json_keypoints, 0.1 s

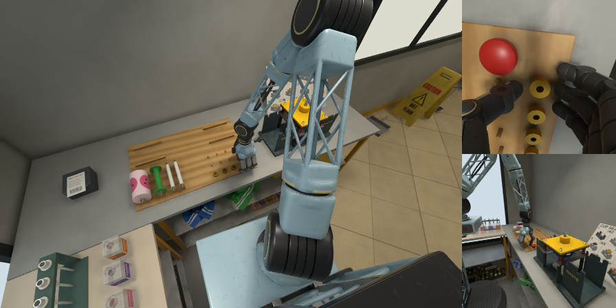R 540 -72 35, 0 1 -100, -99 -12 0, 42, tips 0 -34 176, 30 31 178, 0 31 178, -30 32 178. Base. Head -19 53. Camera 10 179 888, 57 -20 -80, -33 -94 0
{"arm": {"points": [540.5, -72.7, 154.9, 571.1, -67.9, 34.9, 509.4, -75.6, 34.9], "thumb": [0.0, -34.0, 175.7], "index": [30.3, 31.4, 177.8], "middle": [0.0, 31.4, 178.2], "ring": [-30.3, 31.6, 177.9]}, "base": [0.0, 0.0, 0.000], "head": [-0.335, 0.927]}

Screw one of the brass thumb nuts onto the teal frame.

{"arm": {"points": [540.6, -72.4, 151.8, 571.1, -68.0, 31.7, 509.6, -75.5, 31.8], "thumb": [0.0, -34.0, 175.8], "index": [30.3, 31.8, 177.9], "middle": [0.0, 32.1, 177.8], "ring": [-30.3, 32.1, 178.1]}}
